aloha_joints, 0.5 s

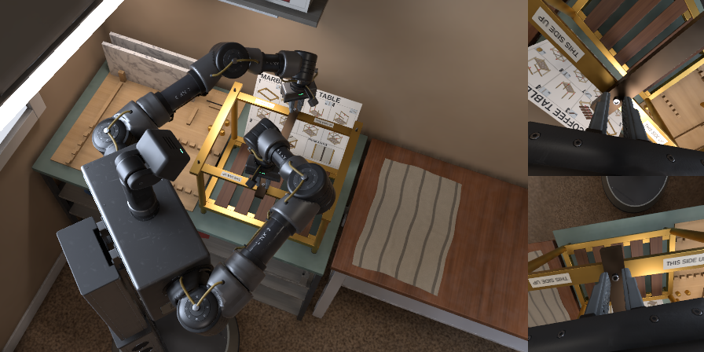R joints 105 -13 -107 90 -70 15 150, 436 83 383, 0 -1 -100, -70 72 -1, 19. L joints 104 12 -138 51 -62 38 -152, 682 290 383, -1 1 -100, -97 24 1, 19. Torso joints 924. Base. Camera -25 -571 1849, 28 40 -87, 87 -49 5
[1.821, 0.215, -2.405, 0.882, -1.087, 0.669, -2.657, 0.17, 1.838, -0.235, -1.860, 1.576, -1.223, 0.257, 2.615, 0.17, 0.924, 0.000, 0.000, 0.000]

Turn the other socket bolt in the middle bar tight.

[1.740, 0.223, -2.163, 0.731, -1.322, 0.520, -1.740, 0.17, 1.953, -0.264, -2.009, 1.622, -1.016, 0.336, 1.597, 0.17, 0.923, 0.000, 0.000, 0.000]
